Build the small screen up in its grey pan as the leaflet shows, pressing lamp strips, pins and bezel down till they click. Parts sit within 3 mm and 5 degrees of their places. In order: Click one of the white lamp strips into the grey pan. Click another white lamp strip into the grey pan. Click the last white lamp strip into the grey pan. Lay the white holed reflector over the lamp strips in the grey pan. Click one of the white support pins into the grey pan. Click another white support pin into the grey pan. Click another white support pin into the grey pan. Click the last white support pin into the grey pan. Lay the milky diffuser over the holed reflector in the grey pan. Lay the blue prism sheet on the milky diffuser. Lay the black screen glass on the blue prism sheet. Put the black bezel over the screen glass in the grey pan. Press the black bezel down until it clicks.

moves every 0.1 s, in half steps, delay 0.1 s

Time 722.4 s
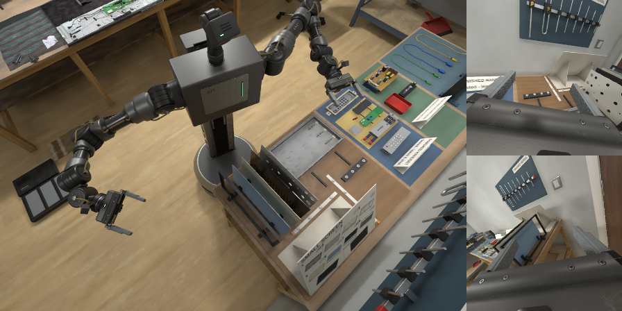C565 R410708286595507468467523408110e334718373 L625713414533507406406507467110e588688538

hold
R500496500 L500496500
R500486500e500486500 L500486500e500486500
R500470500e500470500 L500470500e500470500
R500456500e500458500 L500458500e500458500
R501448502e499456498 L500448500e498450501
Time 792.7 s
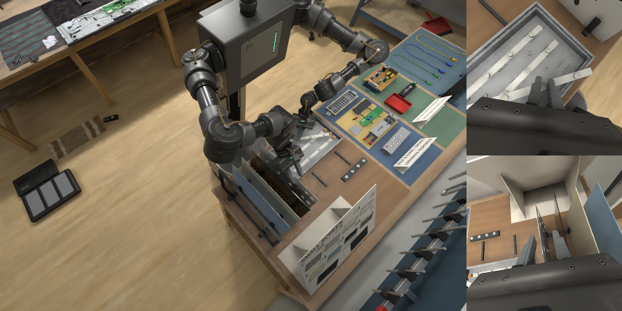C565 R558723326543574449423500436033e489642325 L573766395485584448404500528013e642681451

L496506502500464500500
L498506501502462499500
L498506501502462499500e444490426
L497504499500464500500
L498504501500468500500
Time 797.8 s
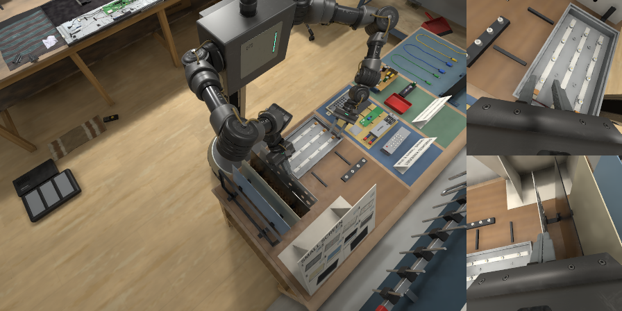C565 R553734337541577451423500436000e498645328 L626762403460575447419498559032e656670489

L579490513493538503500
L579492513494536502503
L561494512496528502500
L542494507496518502500
L521496504498510501500
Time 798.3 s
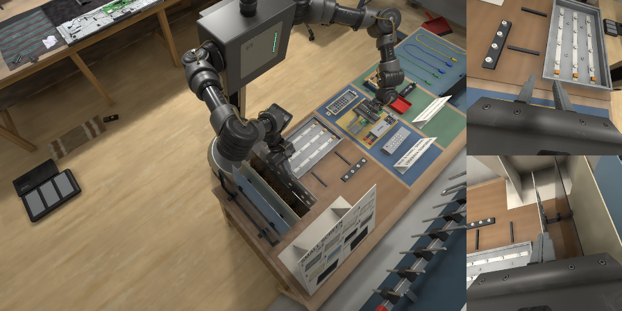C565 R553734337541577451423500436000e499645328 L644760406444571457439500579035e655669482

hold
L500500500
hold
hold
R500486500
R501468502
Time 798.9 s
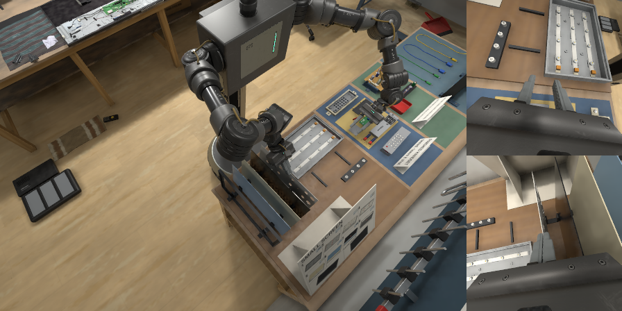C565 R553734337541577451423500436000e499645328 L647760406442571459443500582035e655669480

R504448505502496499500e488442507
R507438512504492498500
R515438522506484500500
R524452531508476499500
R527470534510470498500
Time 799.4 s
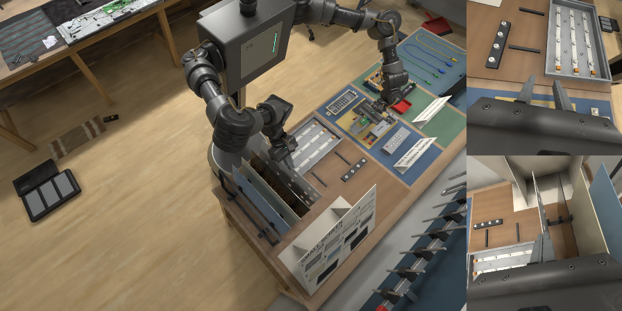C565 R554722339543578454426501432000e495633330 L647760406442571459443500582035e655669480

R528484538513468499500
R532490541514466498500
R533490545514464498500
R532490547514464497500
R532490547514464497500e479518491
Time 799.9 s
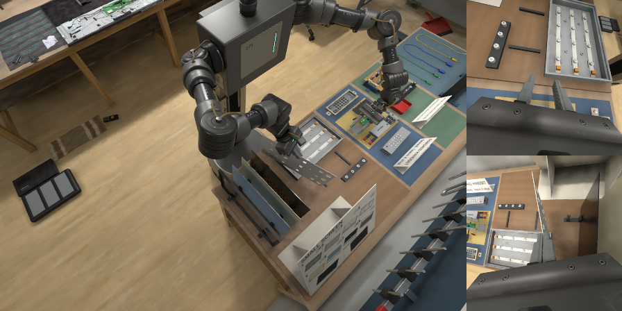C565 R563717351555581480452511413000e483637325 L647760406442571459443500582035e655669480

R532494545514464498500
R532496545513464499500
R532500545513466499500
R530502546514466498500
R529506544514466497500
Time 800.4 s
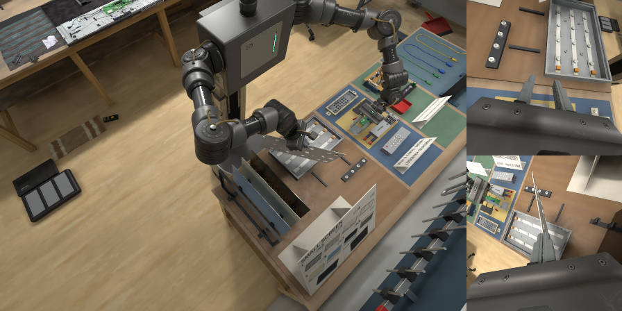C565 R571715361558582505478521405000e482641324 L647760406442571459443500582035e655669480

R527510545514464497500
R527514545514464498500
R529518544514464498500
R529524544513466499500
R527526545513466499500
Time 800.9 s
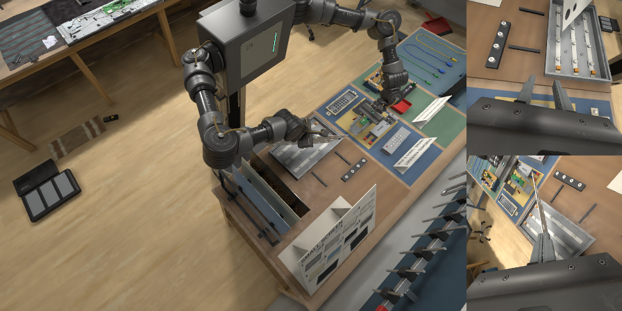C565 R578718373553578533509533406000e487649324 L647760406442571459443500582035e655669480

R525526546513466499500
R524528544513466499500
R524526544514466498500
R524526544514466498500e557522522
R523526540513468499500
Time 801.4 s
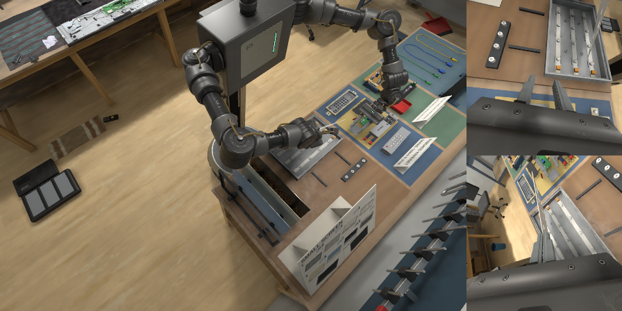C565 R585726385539572557538544418000e500658328 L647760406442571459443500582035e655669480

R521524537510470498500
R516518528508478499500
R509510518506486500500
R503504507
R501500502500498500500
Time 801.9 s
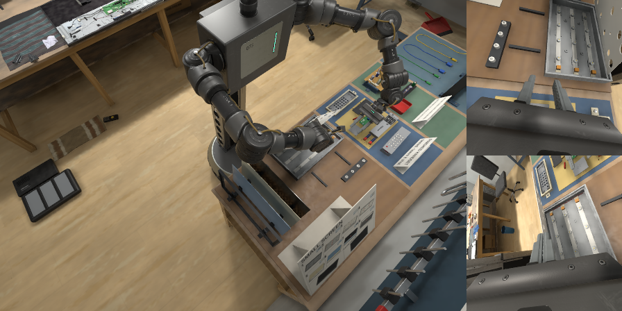C565 R591731393524566571556550434000e512662334 L647760406442571459443500582035e655669480

hold
hold
R500500500
R500502500
R498508501
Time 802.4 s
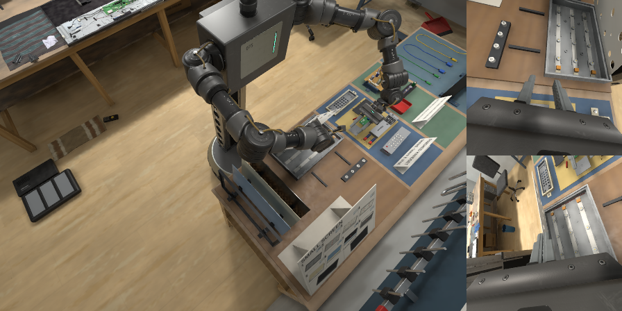C565 R591731393524566571556550434000e513662334 L647760406442571459443500582035e655669480

R497516503
R496522506
R496524506500498500500
R497522503
R497520503
